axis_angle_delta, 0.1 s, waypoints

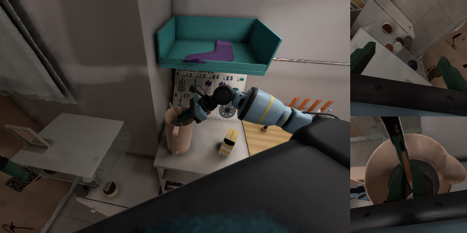R 470 -201 209, 31 69 -65, 92 -40 0, 12. L 368 348 281, 0 0 -100, 0 100 0, 110. Base. Camera 90 -30 642, 65 -26 -71, -37 -93 0

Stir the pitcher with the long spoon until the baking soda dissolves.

right position: 0.0 0.0 0.1; rotation: 0.93 0.26 -0.25 0.2; gripper: 0.0
base: -0.1 0.0 0.0
